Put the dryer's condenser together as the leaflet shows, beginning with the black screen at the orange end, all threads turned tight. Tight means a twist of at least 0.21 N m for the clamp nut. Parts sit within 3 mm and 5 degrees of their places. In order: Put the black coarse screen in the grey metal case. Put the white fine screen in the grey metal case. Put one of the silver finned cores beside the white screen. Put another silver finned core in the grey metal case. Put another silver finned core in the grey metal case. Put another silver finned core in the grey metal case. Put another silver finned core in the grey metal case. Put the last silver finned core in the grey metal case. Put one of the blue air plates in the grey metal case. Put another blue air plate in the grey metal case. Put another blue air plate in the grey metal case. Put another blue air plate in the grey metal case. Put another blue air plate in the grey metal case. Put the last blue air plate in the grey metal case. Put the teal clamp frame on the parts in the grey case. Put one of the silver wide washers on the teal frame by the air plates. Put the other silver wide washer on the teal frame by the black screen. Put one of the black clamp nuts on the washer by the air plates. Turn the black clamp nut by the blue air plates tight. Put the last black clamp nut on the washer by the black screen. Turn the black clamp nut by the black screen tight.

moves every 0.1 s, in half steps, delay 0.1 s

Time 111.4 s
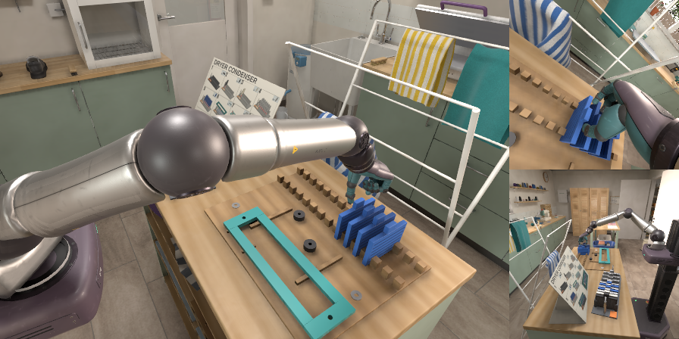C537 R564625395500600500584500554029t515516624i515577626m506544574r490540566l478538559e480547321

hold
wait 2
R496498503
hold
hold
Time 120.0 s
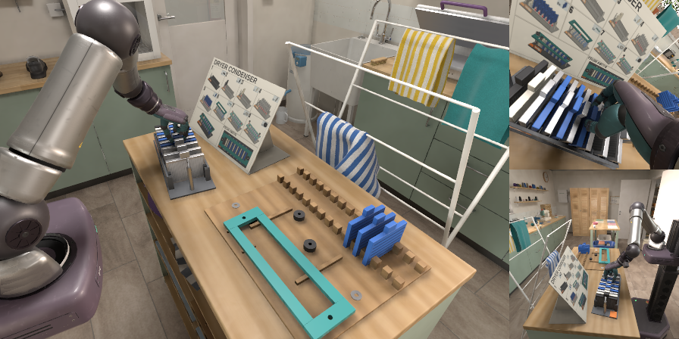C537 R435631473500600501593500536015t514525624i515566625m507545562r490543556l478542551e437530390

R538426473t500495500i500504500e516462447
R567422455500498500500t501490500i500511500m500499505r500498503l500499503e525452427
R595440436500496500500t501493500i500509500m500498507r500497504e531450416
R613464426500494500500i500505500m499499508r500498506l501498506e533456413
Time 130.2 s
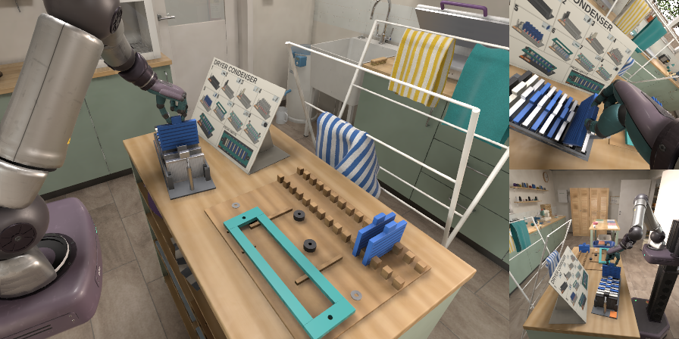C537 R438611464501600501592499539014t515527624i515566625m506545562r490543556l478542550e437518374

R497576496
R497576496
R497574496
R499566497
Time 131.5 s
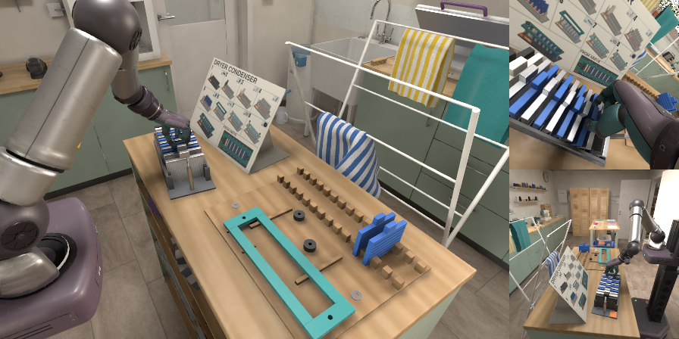C537 R438631464501600501592499539014t515527624i515566625m506545562r490543556l478542550e440526384

R503470495t500499500i500501500e506492485
R513446489t500497500i500503500
R541428472500498500500t500495500i500504500
R568424456t500490500i500510500m500499505r500498503l500499503
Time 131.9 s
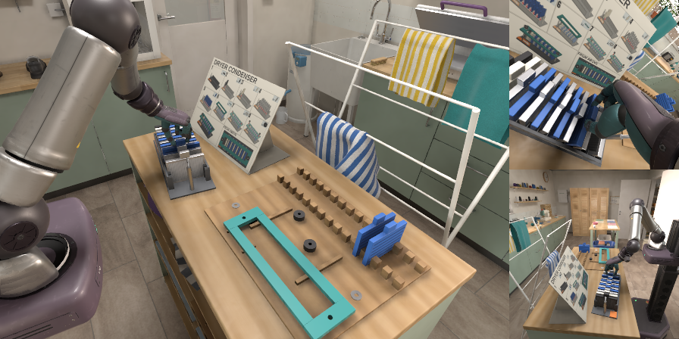C537 R439627463501600501592499539018t514524624i515569625m506545562r490543556l478542550e440525382

R595442436500496500500t501492500i500507500m500498507r500497504
R612464427500496500500t501495500m500498507r500498507l501498506
R623484420m500500506l501499503e527472414
R627494420500496500500m500500505r500500504
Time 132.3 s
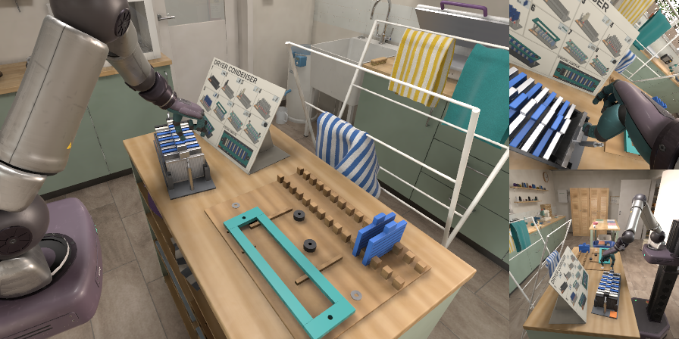C537 R454618454501600501591499541029t515516624i515577625m506543570r490540562l479540555e442518369

R628496418500496500500r500500502l500500502
R628498418500494500500r500500502l500500503
R627498417l500500502
R627500417500496500500r500500501l500500502e524498433
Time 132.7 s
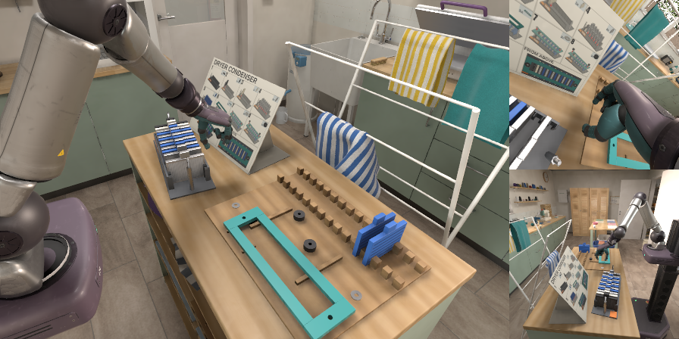C537 R474618442501600501590499543029t515516624i515577625m506543574r490540565l478539558e446515357

R628500418500496500500e529502436
R629500417500496500500e533508436
R629500417500496500500
R629502417500496500500
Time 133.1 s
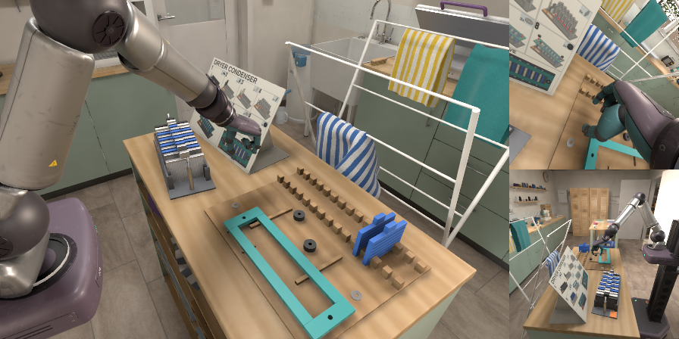C537 R494618430500600501589500545029t515516624i515577625m506543574r490540566l478539560e450514347

R628502418500494500500
R628502418
R628502418500496500500e551538434
R628502416501496498500e555546430
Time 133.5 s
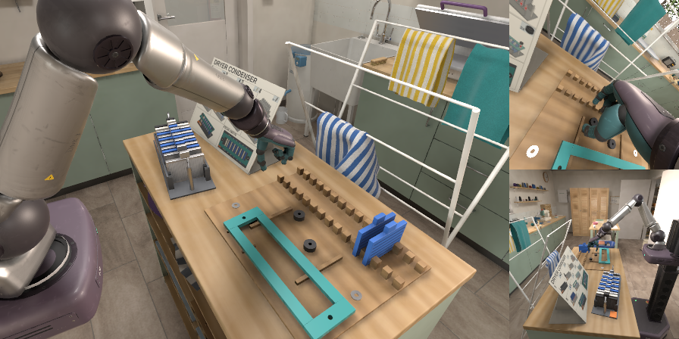C537 R514619418500600500588500548029t515516624i515577625m506543574r490540566l478539560e456517338

R629502417501496498500e557556427
R629502417501496498500
R628502418500496500500
R628502418500494500500
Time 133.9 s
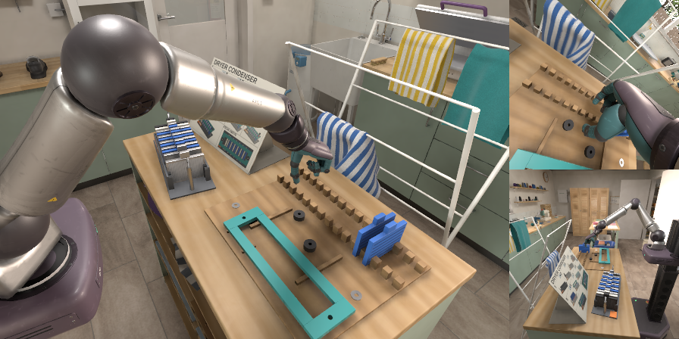C537 R535619405500600500587500550029t515516624i515577625m506543574r490540566l478539560e465525327

R627502417
R627502417500496500500e554588445
R626504419501496498500
R622510422500496500500
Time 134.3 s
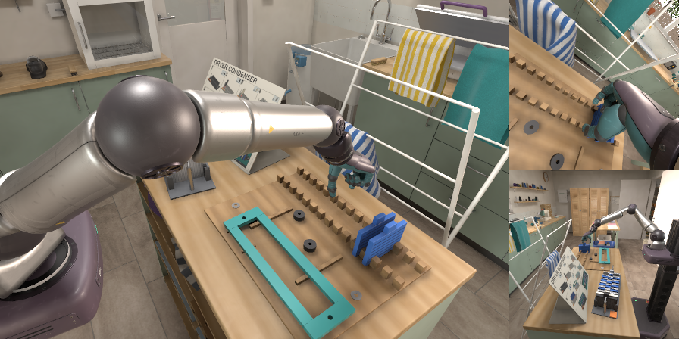C537 R555620393500600500586500552029t515516624i515577625m506543574r490540566l478539560e473537317

R603524434
R577536449500496500500
R544532470
R520520484
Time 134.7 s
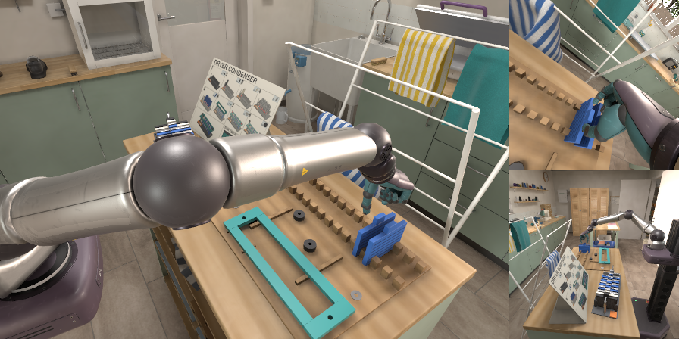C537 R571624383499600500584501554029t515516624i515577625m506543574r490540566l478539560e480551313

R506508494499500497500
hold
R498500499
hold
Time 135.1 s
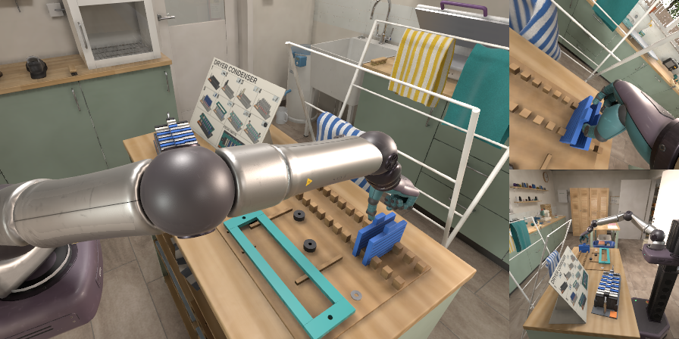C537 R573626382500600500584500554029t515516624i515577625m506543574r490540566l478539560e482554313

hold
hold
R497498501
R496496503
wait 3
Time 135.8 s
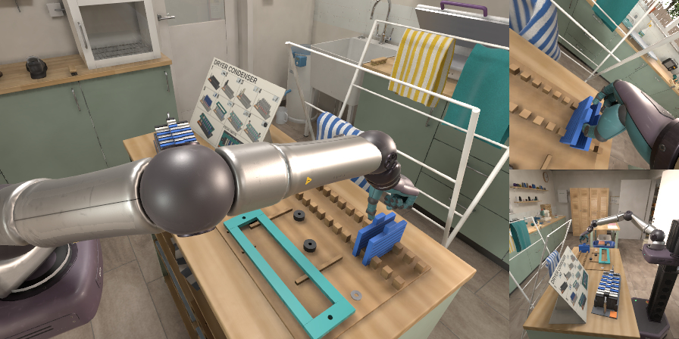C537 R573625382500600500584500554029t515516624i515577625m506543574r490540566l478539560e481554313

hold
R498510499t500505500i500495500
R498522499
R498534499t500505500i500495500
R498534499t500504500i500496500
R498524499t500504500i500496500
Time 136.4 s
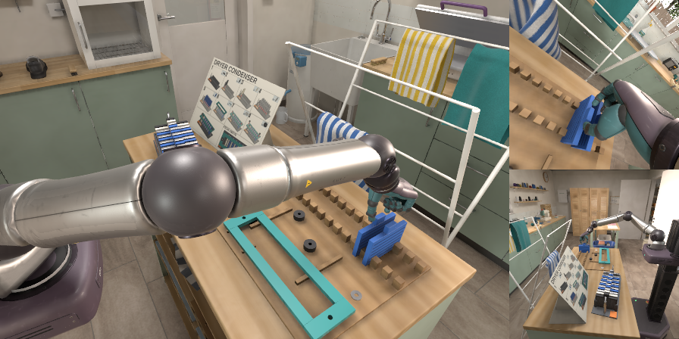C537 R573628382500600500584500554022t515520624i515572625m506543574r490540566l478539560e482555313

Rt500504500i500496500
Rt500504500i500496500
Rt500504500i500496500
Rt499500500i500499500
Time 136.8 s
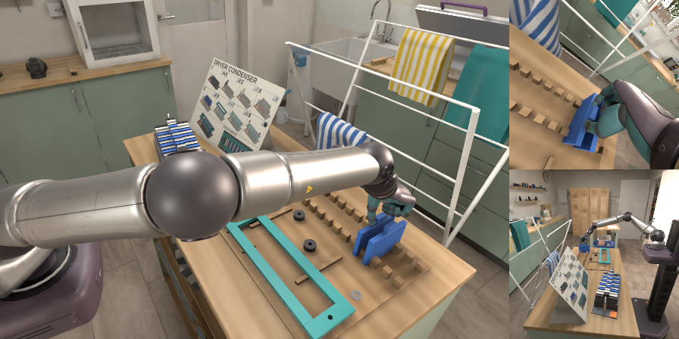C537 R573631382500600500584500554016t515525624i515568625m506543574r490540566l478539560e482556314

Rt500506498i501493498m500500499r500500499l501500499
R496496500t501513496i502487496m500500497r500500497l501500497
R497472498t502518495i503482495e498498495
R498442499m500500497r500500497l501500497
R498404499m500500497r500500497
R497376501m500500497r500500497l500500498
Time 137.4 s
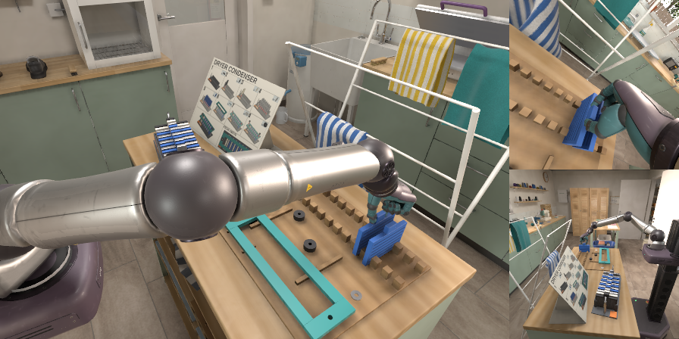C537 R573629382500600500584500554013t515526624i516566625m506543571r490540563l479539557e482555313

R484362507m500500497r500500497l500500498
R468362516500502500500e469438506
R438386532t502518495m500500497r500501497l500501498
R409416548500504500500
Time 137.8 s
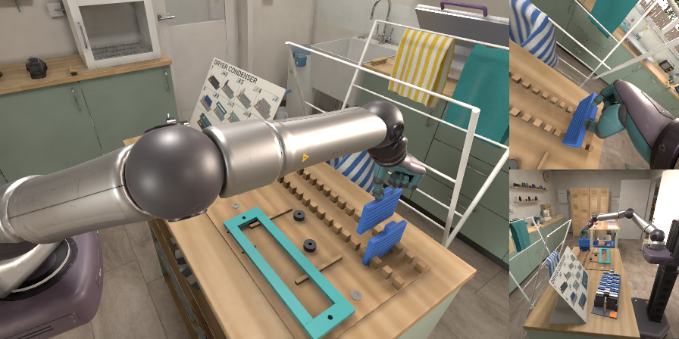C537 R572609383500600500584500554013t515526624i516566625m507543567r490540559l479540554e478547313

R386450560m500500497l500501498
R375474568500504500500m500501498r499501499
R370490569499504502500e443426521
R369496571501506503500e443430528
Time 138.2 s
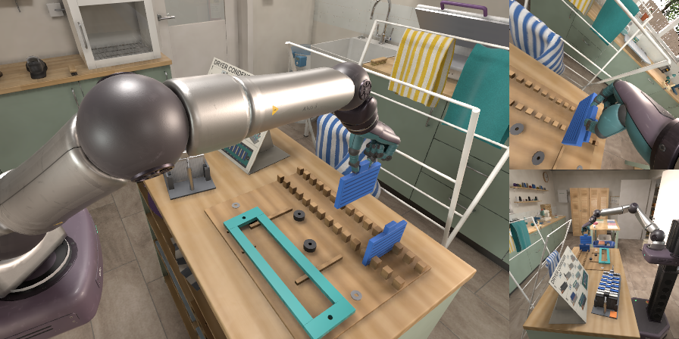C537 R556598391501600500585499552013t516526624i516566625m507544564r490541557l479541552e470533314

R366498572m500501499r500501499l500501499e442434534
R366498572500506500500e441436540
R367500570
R367500570500506500500
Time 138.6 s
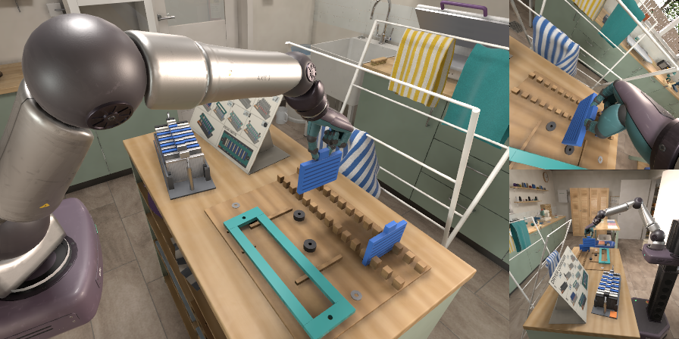C537 R536598403500600500587500550014t516526624i516566625m507545563r490542556l478542551e460522319

R369500571
R367498570500504500500
R368498568500504500500e447462550
R368498568500504500500e452470549
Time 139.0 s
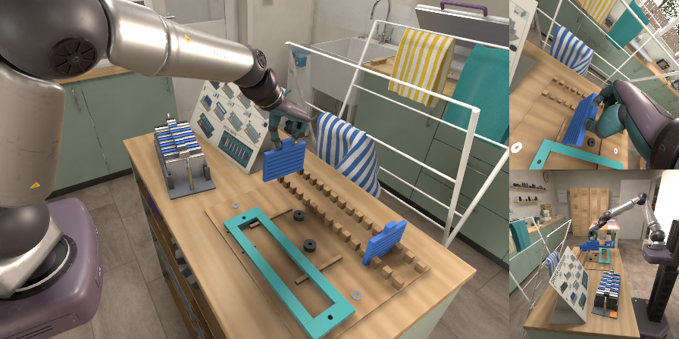C537 R516598414500600500588500547014t516526624i516566625m507545562r490542556l478542551e451514327

R369498571499506502500e459476548
R369498571e463480550
R369498571500504500500e467486550
R368498568500504500500t503517495r500501500e472490551
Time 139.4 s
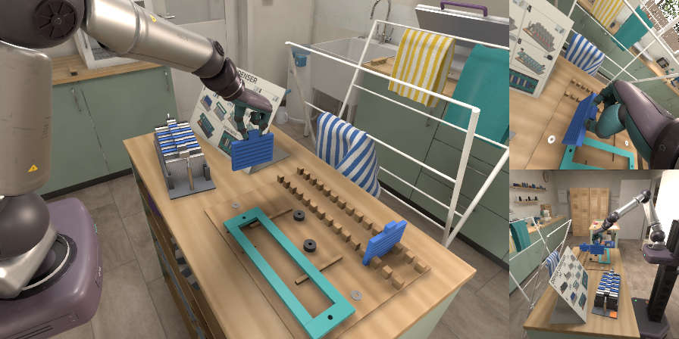C537 R495598425500600500589500545014t516526624i516566625m507545562r490542556l478542551e443509335

R368498568500504500500e478494552
R368498568502506501500e484500557
R370498569e489504560
R370498569500504500500e492508567
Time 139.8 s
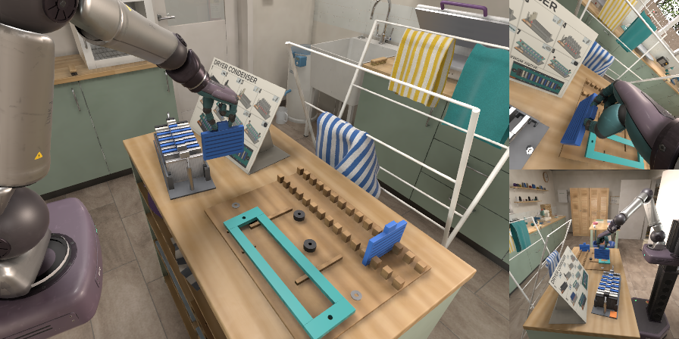C537 R475598436500600500590500543014t517527624i516566625m507545562r490543556l478542551e439508343

R370498569500504500500e494514572
R371498567500504500500e495518578
R383498558500504500500
R402496548500504500500
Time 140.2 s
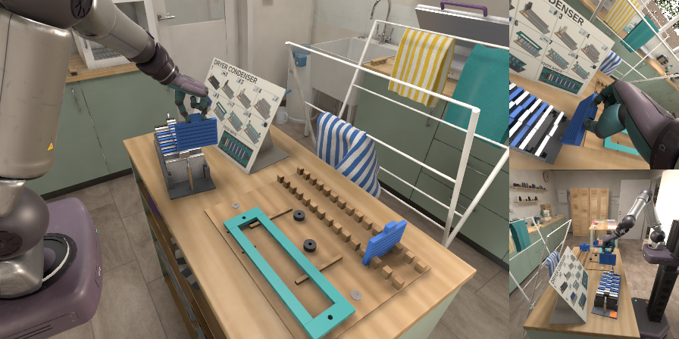C537 R455598448500600500591500540014t517527624i516566625m507545562r490543556l478542551e438509354

R435498530
hold
hold
hold
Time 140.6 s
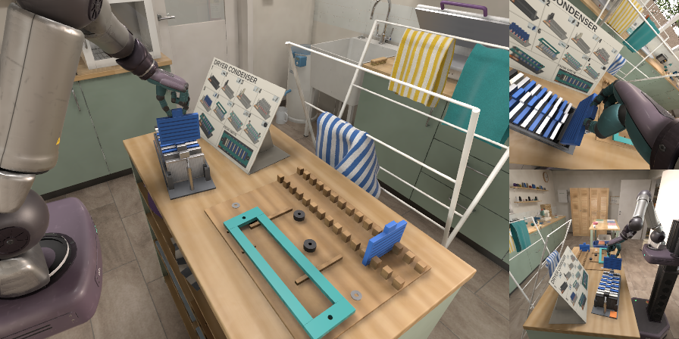C537 R442598454500600500592500539014t517527624i516566625m507545562r490543556l478542551e437511362

hold
hold
hold
hold
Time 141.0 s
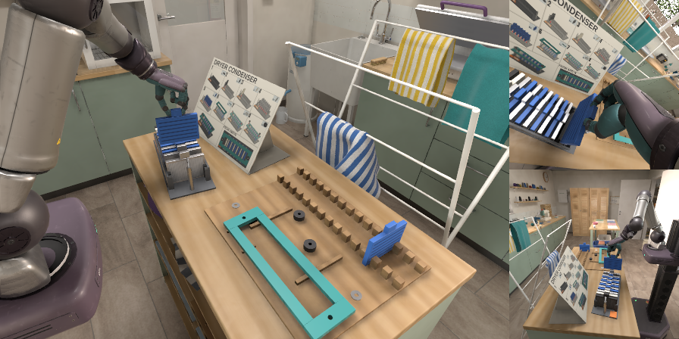C537 R442598455500600500592500539014t517527624i516566625m507545562r490543556l478542551e437512362

R500498496
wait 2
R501510494500498496500
R502520492499496493500
R502530492
R501540494
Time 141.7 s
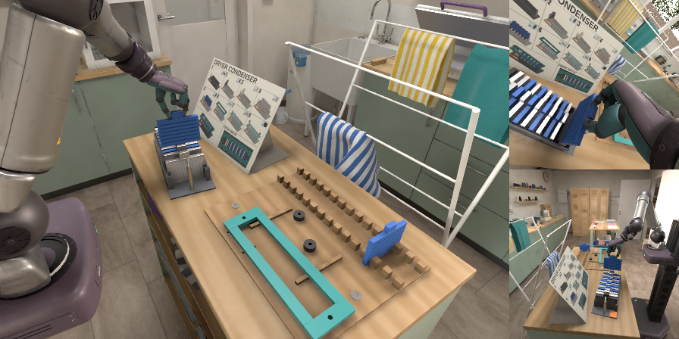C537 R442600454502600500592498540014t517527624i516566625m507545562r490543556l478542551e437512362

R498568495
R500594496e526534544
R497598496500498500500
R499586497
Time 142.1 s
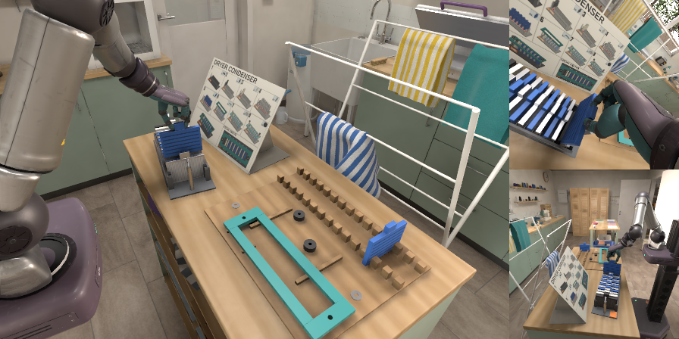C537 R443611454503600499591497540014t517527624i516566625m507545562r490543556l478542551e438514366

R497576496
R497576496
R497574496
R499564497
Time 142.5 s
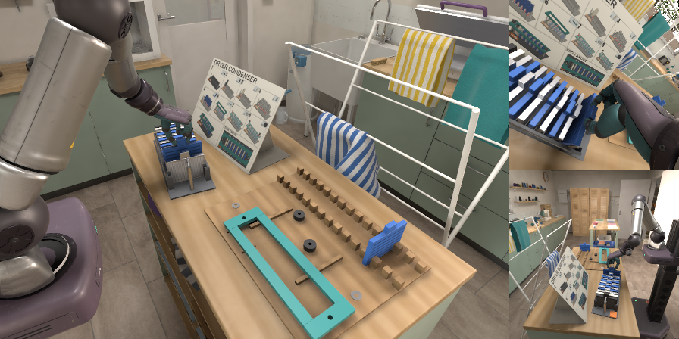C537 R443624454503600499591497541014t517527624i516566625m507545562r490543556l478542551e441519373

R499542497
R500522496
hold
hold
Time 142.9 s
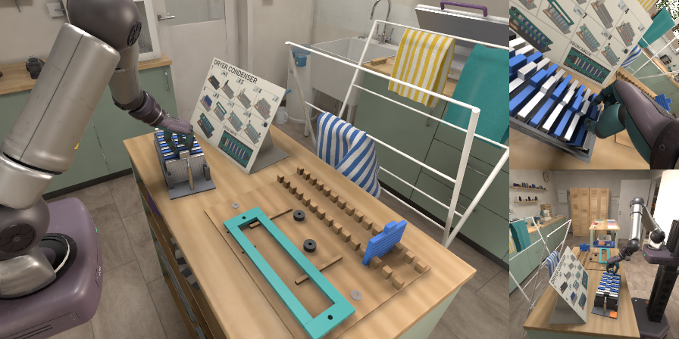C537 R443631454503600499591497541014t517527624i516566625m507545562r490543556l478542551e442523377

hold
hold
Rt500508498i500491497
R499494497t500499500i500499500
R503472495t500498500i500502500e504490484
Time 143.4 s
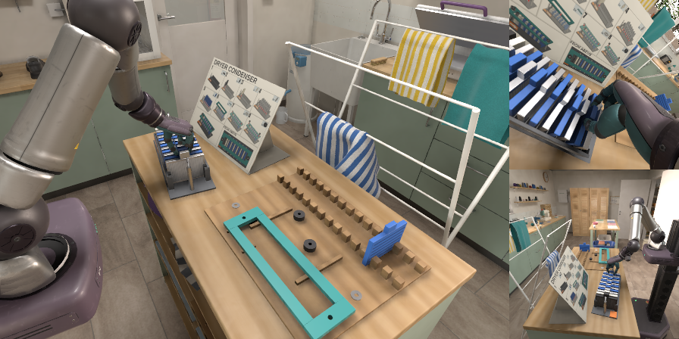C537 R443631454503600499591497541015t517526624i516566625m507545562r490543556l478542551e442523377

R513446489t500496500i501504500
R538426473t500492500i501510500m500499503r500499502l500499501
R567424458500498500500t499492500i500509500m500499506r500500504l501497503
R595442441t499495500i499506500r500499503l501498505
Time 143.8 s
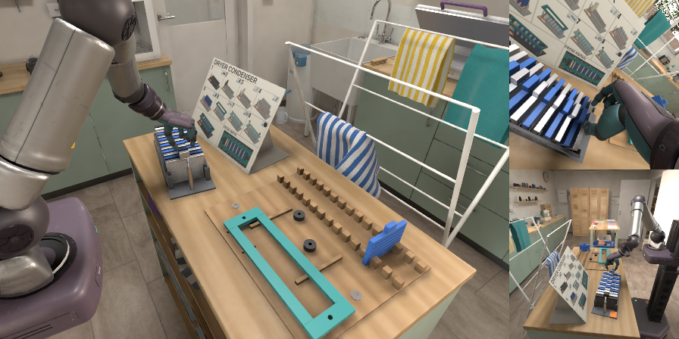C537 R446624452503600500591497541025t517519624i517574625m507544564r490542557l478541551e442520373

R614464431502496501500m500500506r500498506e511468407
R623484424t499500500m500500506r500498505l500500502e516476415
R626492422502496501500r500499505l500500503e517484420
R627496420499496502500r500500502
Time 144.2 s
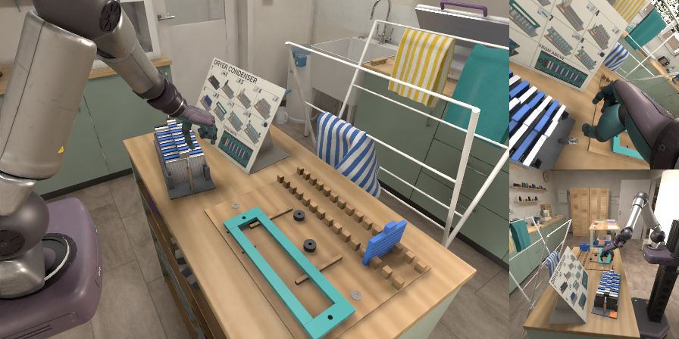C537 R463618442503600500590497543029t516516624i515577625m507544572r490540564l479539556e444514358

R627498420500496500500m500500501r500500502
R627500420500496500500l500500502
R627500420500496500500
R629500421500496500500e529508440
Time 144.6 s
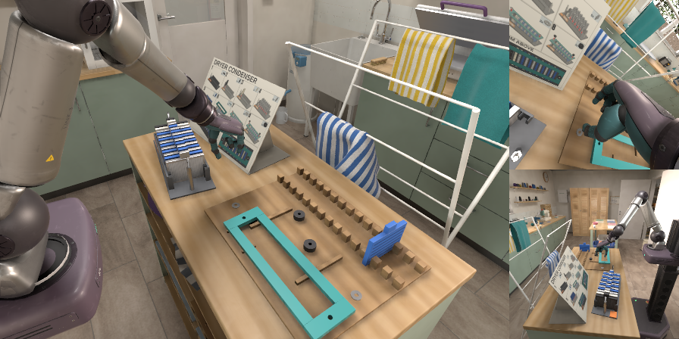C537 R483618430502600500589498545029t515516624i515577625m507544574r490540566l478539559e446512348

R629502421500496500500
R630502419502496501500
R630502419502496501500
R630500419e549532438
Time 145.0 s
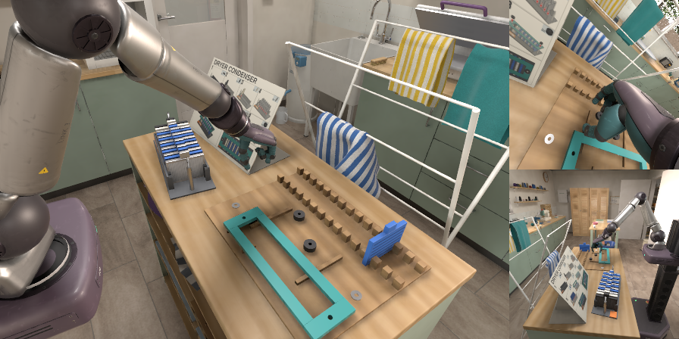C537 R504619418501600500588499547029t515516624i515577625m507544574r490540566l478539560e451514339

R629502421500496500500e553540434
R629502421500496500500e557548431
R627502420500496500500e558556429
R627502420500496500500e558564429
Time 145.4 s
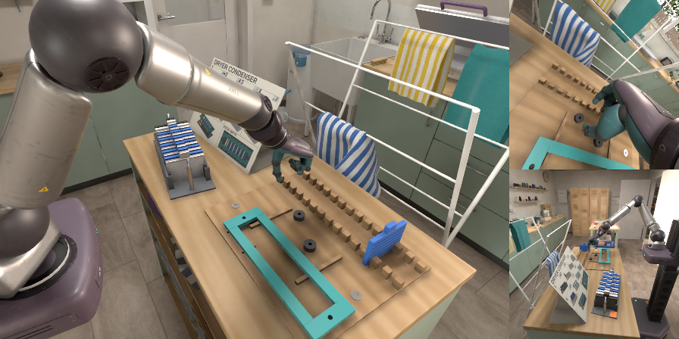C537 R524619406501600500587499549029t515516624i515577625m507544574r490540566l478539560e459519329

R627502420e558572429
R629502421500496500500
R628502423
R628502423503496499500
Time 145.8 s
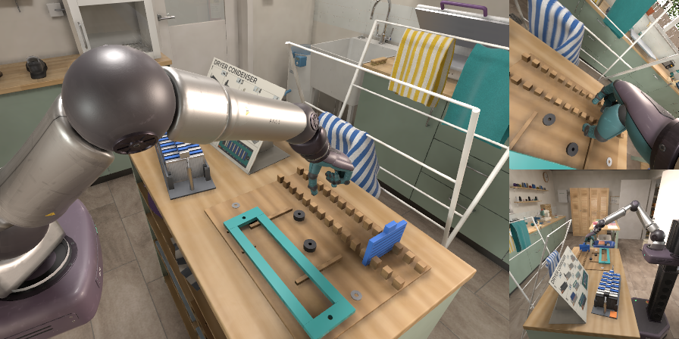C537 R544620394500600500586500551029t515516624i515577625m507544574r490540566l478539560e468530318

R626502422503496499500
R626504422500496500500
R623508424500496500500e549602482
R601524438500496500500
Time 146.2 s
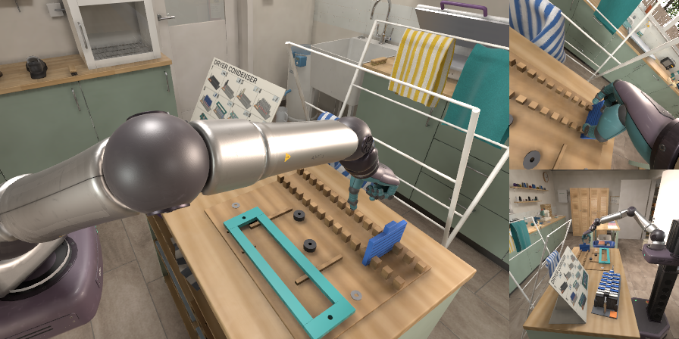C537 R565620382500600500585500552029t515516624i515577625m507544574r490540566l478539560e476544311

R576538451
R544534470
hold
hold
